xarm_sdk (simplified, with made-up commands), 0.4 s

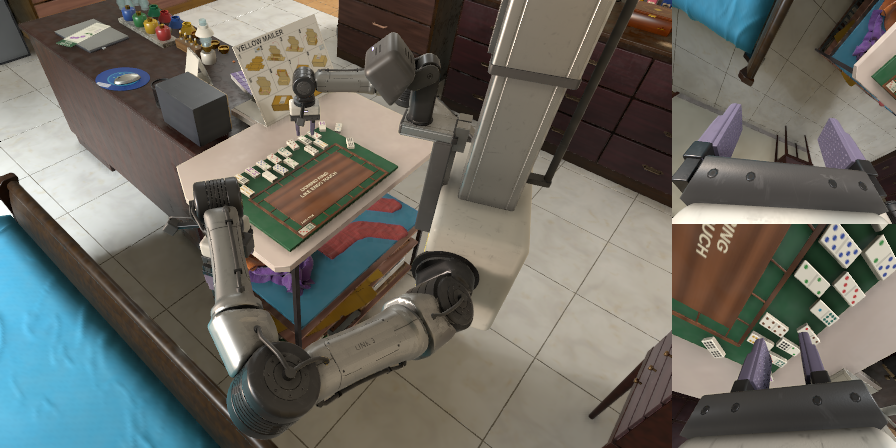R 570 -450 117, -1 1 -100, 91 42 0, 36. L 438 281 303, 0 0 -100, 0 -100 0, 94. Base. Camera 90 761 1010, 20 -67 -72, -95 -31 3
right.set_servo_cartesian([569.5, -450.3, 116.9, -179.9, -0.5, 115.1])
right.set_gripper_position(326)
left.set_servo_cartesian([437.5, 281.1, 303.3, 180.0, 0.0, 0.0])
left.set_gripper_position(850)
base.move(0.0, 0.0, 0.0)

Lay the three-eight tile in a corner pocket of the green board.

right.set_servo_cartesian([576.4, -543.6, 69.9, -180.2, -0.3, 150.1])
left.set_servo_cartesian([437.8, 281.2, 303.2, 180.0, 0.0, 0.0])
